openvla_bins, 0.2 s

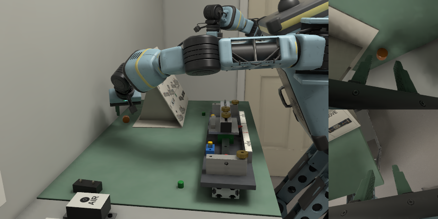R 237 -259 1559, 3 96 28, 30 -28 91, 36. L -149 8 1223, -9 56 82, -98 8 -16, 44. Base. Camera 1268, -3 -96 -28

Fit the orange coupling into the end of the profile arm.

128 128 128 128 128 128 84 127 131 135 130 130 128 103 128 128 128
